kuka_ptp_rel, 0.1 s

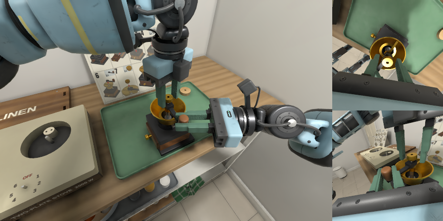R joints 87 58 -64 131 -61 22 -44, 410 -45 166, 12 98 -13, 99 -12 2, 22. L joints 137 8 -88 84 -73 96 122, 483 -19 180, -1 0 -100, 70 -71 -1, 42. Torso joints 376. Base. Head -2 46. Camera 206 -3 419, 69 -2 -72, -4 -100 0

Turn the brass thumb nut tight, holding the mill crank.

R: GRIP(0.3)
L: PTP_REL {A1 -0.03, A2 -0.02, A3 -0.02, A4 -0.06, A5 0.00, A6 0.01, A7 -0.06}
L: GRIP(2.3)
